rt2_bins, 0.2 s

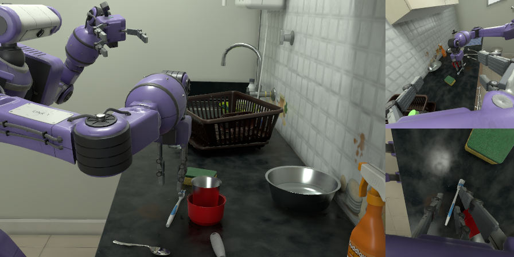R 547 -76 70, 0 0 -100, 99 -15 0, 36. L 395 279 385, 48 -83 -27, -88 -46 -12, 128. Camera 548 -1109 505, 5 96 -28, 100 -4 3

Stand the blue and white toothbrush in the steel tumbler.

0 141 130 128 128 128 119 182 128 128 128 128 128 128 0
